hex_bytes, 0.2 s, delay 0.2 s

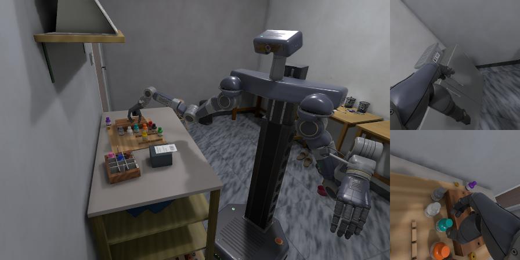R -389 589 1322, 0 100 0, -98 0 19, 32, tips 15 23 124, 24 70 126, 7 70 125, -10 40 66, -22 39 59. L 443 508 453, -12 98 -16, 58 20 79, 96, tips 15 12 123, 21 -106 124, 4 -106 125, -13 -107 122, -28 -104 102. Base. Camera 680, 1 44 90, 100 -3 0

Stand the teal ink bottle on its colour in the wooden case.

8007FC857800800800C6F8018187FE8007E67FD7FD7EB7FD800800800800800800800800800800800800000800800800800800800800800800800800800800800800800800800
